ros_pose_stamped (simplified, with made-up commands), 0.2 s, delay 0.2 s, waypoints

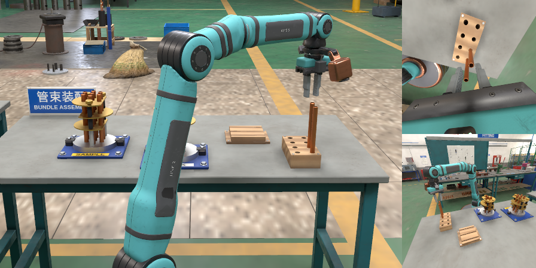R 326 -654 242, 0 0 -100, 18 -98 0, 30. Base. Camera -1176 277 680, 89 -32 -32, -34 -94 0
pose: {position: {x: 0.3262, y: -0.6542, z: 0.2416}, orientation: {x: -0.996, y: -0.091, z: -0.001, w: 0.002}}
gripper: {position: 0.0301}
base: {forward: 0.0000, left: 0.0000, turn_left: 0.000}

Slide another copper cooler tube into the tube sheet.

pose: {position: {x: 0.3234, y: -0.6598, z: 0.2385}, orientation: {x: -0.995, y: -0.095, z: -0.001, w: 0.000}}
base: {forward: 0.0002, left: 0.0002, turn_left: 0.000}
